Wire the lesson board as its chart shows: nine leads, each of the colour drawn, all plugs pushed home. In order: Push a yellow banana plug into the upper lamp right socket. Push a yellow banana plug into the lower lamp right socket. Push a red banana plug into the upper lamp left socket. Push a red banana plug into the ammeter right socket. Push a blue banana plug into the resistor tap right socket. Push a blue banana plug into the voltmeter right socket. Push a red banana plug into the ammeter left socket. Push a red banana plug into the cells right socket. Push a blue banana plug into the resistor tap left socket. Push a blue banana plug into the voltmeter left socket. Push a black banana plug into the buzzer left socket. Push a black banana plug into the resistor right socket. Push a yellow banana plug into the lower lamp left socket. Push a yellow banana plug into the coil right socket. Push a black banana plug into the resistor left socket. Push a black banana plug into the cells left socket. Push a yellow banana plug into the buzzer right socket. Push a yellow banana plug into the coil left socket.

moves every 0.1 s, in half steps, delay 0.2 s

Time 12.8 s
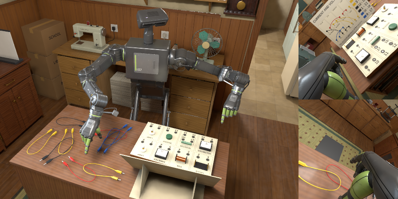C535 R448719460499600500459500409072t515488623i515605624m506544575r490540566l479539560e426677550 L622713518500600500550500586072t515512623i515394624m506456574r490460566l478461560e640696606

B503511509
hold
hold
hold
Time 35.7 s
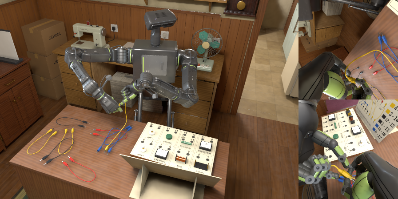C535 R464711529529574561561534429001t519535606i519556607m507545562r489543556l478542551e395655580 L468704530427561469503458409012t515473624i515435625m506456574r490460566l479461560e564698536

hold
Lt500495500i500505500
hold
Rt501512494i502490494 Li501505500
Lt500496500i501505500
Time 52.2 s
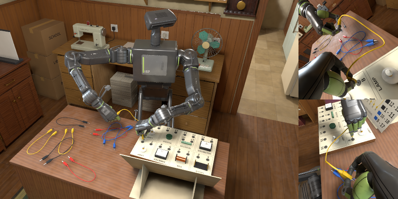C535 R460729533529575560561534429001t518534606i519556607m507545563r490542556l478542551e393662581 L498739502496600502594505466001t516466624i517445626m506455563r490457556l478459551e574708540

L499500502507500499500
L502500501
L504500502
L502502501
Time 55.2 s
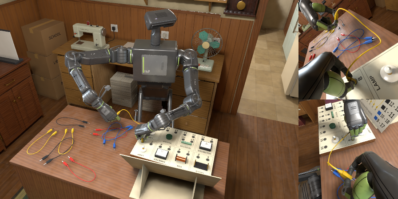C535 R460729533529575560561534429001t518534606i519556607m507545563r490542556l478542551e393662581 L498745502496600505594505466002t516467624i516444626m506455563r490457556l478459551e572710541

Lt500506500i499491500m500501505r500501502l500500503
L501492503i498492500m500501504r500502506l500501503
L501468503t500501500i499496500m500501507l501502506e504482491
L502440501m500500504
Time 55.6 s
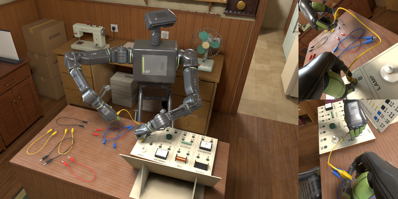C535 R460729533529575560561534429001t518534606i519556607m507545563r490542556l478542551e393662581 L498746502497600505594505466011t516472624i516437626m507456566r490458558l478459553e572710541

L500414504498506499500m500499504r500500502l500500503
L495404511495516496500t499499500m500500502r500500502l500500502
L485428524489536491500m500500502r500500502
L478460536484552487500m500500502r500500502
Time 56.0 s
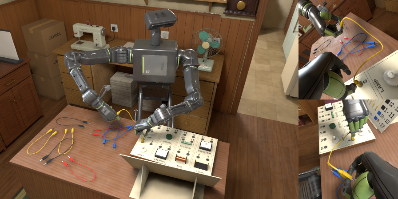C535 R460729533529575560561534429001t518534606i519556607m507545563r490542556l478542551e393662581 L497731503497600504593504462012t516472624i516434626m507456571r490459563l479460558e571701537

L474474539480560485500r500500502l500500501e454444486
L476476540479562484500m500500502e463432486
L479478539477560488500e467440490
L481478540475560491500e470448494
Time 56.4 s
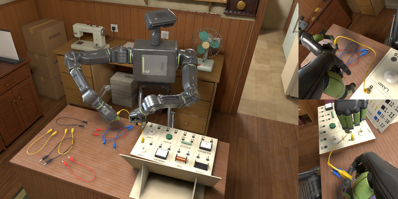C535 R460729533529575560561534429001t518534606i519556607m507545563r490542556l478542551e393662581 L492722509507599489570488430012t515472624i516434626m507456573r490459565l478461559e562689534

L481478540474560495500e478446495
L481478540475560498500e486438496
L481478540476560500500e493430497
L481478538474560504500e496426500
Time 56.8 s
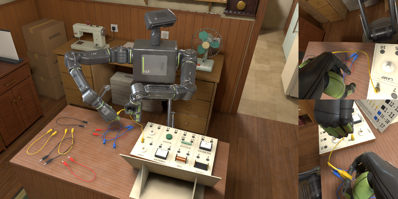C535 R460729533529575560561534429001t518534606i519556607m507545563r490542556l478542551e393662581 L487718517503595467531468410012t515472624i516434626m507456574r490459566l478461559e558677533

L483480539475562507500e499444502
L486480537476560509500e504466502
L484480537479560513500e506484501
L485480535480560515500e509492500
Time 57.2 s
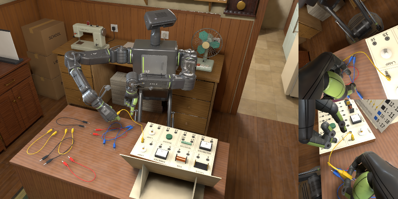C535 R460729533529575560561534429001t518534606i519556607m507545563r490542556l478542551e393662581 L482714525481586453490451414012t515472624i516434626m507456574r490459566l478461559e558664533

L485478535481560518500
L486480533483560519500
L485488529486554518500
L487498525487546516500
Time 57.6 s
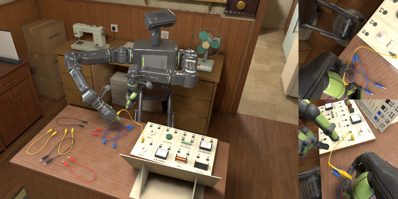C535 R460729533529575560561534429001t518534606i519556607m507545563r490542556l478542551e393662581 L477709532450575456461435435012t515472624i516434626m507456574r490459566l478461559e562663532

L489520519493528510500
L493536512498510504500
L498526506
hold
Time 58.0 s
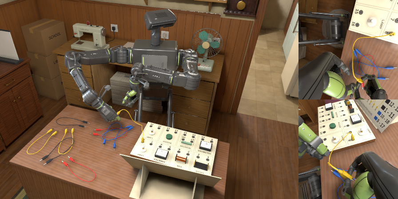C535 R460729533529575560561534429001t518534606i519556607m507545563r490542556l478542551e393662581 L473711537432566468451427452012t515472624i516434626m507456574r490459566l478461559e563668532

hold
hold
L485510500497500501500
L467522496495500502500
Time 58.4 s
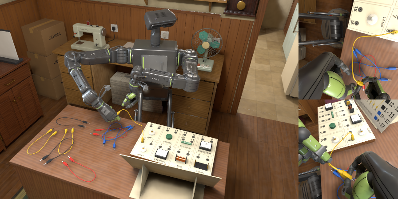C535 R460729533529575560561534429001t518534606i519556607m507545563r490542556l478542551e393662581 L473713537432566468451427453012t515472624i516434626m507456574r490459566l478461559e563669532

L463530490
L469530486
L478526486
L489516486
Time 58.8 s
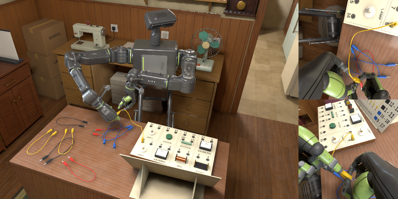C535 R460729533529575560561534429001t518534606i519556607m507545563r490542556l478542551e393662581 L465720535432565467451426454012t515472624i516434626m507456574r490459566l478461559e556672533

L496506494
hold
hold
L502498501t500496501i500506500
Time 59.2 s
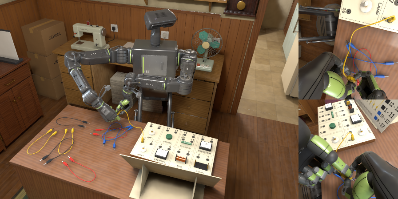C535 R460729533529575560561534429001t518534606i519556607m507545563r490542556l478542551e393662581 L463722533432565467452425454012t515472624i516434626m507456574r490459566l478461559e555673533

hold
Lt500495500i500507500
Lt500494500i500507500
Lt500494499i500502499
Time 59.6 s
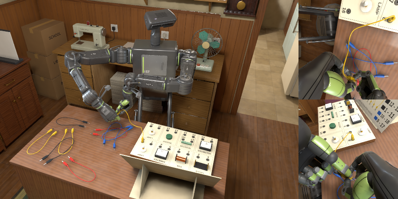C535 R460729533529575560561534429001t518534606i519556607m507545563r490542556l478542551e393662581 L463722533432565467452425454005t515468625i516440626m507456574r490459566l478461559e555674533

Lt500496500
Lt501490497i502513496m500500499r500500499l501500499
Lt502483494i504522493m500500497r500500497l501500497
Lt503477490i505528489
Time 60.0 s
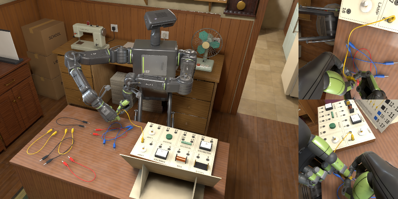C535 R460729533529575560561534429001t518534606i519556607m507545563r490542556l478542551e393662581 L463722533432565467452425454001t515464625i516441626m507456574r490459566l479461559e555674533

Lm500500497r500500497l500500497
Lm500500497r500500497
Lm500500497l501499498
Lm500500497r500500497l501499498
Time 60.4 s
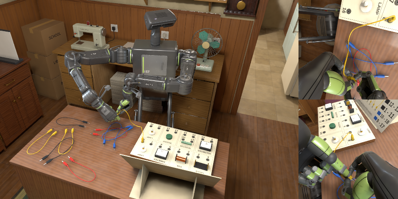C535 R460729532529575560561534429001t518534606i519556607m507545563r490542556l478542551e393662581 L463722533432565467452426454000t515464624i516443626m507456570r490460562l479460556e555674533

hold
Lm500500497r500499497l500500498
hold
Lm500500497l500500498
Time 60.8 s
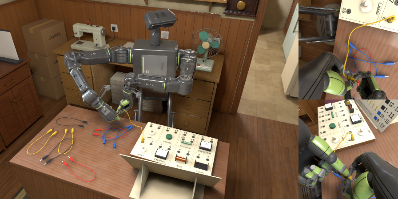C535 R460729532529575560561534429001t518534606i519556607m507545563r490542556l478542551e393662581 L463722533432565467452426454000t515464624i516443626m507456567r490459559l479459553e555674533

Rt502509495i502492496
Rt501503499i501497499 Lm500499498r499499499l500499499
Rt500499500i500501500
Rt499497501i499503500
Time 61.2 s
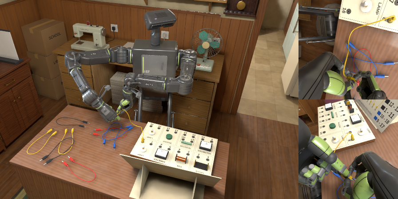C535 R460729532529575560561534429002t518534606i520556607m507545563r490542556l478542551e393662581 L463722533432565467451426454000t515464624i516443626m507456564r490458557l479459551e555674533

Rt499495501i499505500
Rt499492500i498509500m500499505r500500503l501499504
Rt500495500i499507501m500499506r500499503l500499503
Rt500499499i499503500m500500506r500498507l501498506
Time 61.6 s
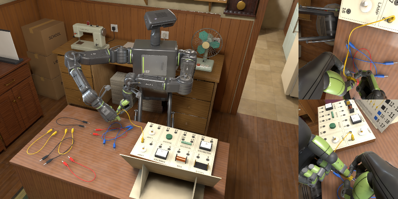C535 R460729533529575560561534429011t517528607i518563607m507545564r490542557l478541552e393662581 L463722533432565467452425454000t515464624i516443626m507455563r490458557l478459551e555673533

Rm499500506r500499504l500500503
Rt500502500m499499505r500500504l500500503
R498498499t500501500r500500502l500500502
R480504485m500500502r500500502
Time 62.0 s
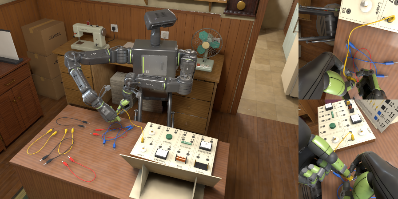C535 R460729533529575560561534429013t517527606i517566607m506544572r490541563l478540557e393662581 L463722533432565467452425454000t515464624i516443626m507455563r490458557l478459551e555673533

R461510470499504502500r500500502 L505496504
R451510461492520508500l501500501 L518486510501494498500
R448508460485538515500 L531476514502486496500e515478496
R447504462480550522500e477498547 L533480514505472493500e510478498
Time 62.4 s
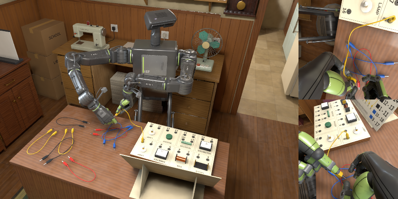C535 R453731526531576557556534424012t517528606i517566607m506543574r490541565l478540559e392663582 L464721533433565466452426453000t515464624i516443626m507455563r490458557l478459551e556673533

R449502462475558526500r500499501l500499501e478504550 L528490510510456491500e496486498
R446502459475562528500e482504540 L526498509514444489500e491492505
R445496452476562529500e490502524 L528498506514438489500
R443496447480560531500 L529500504514436489500
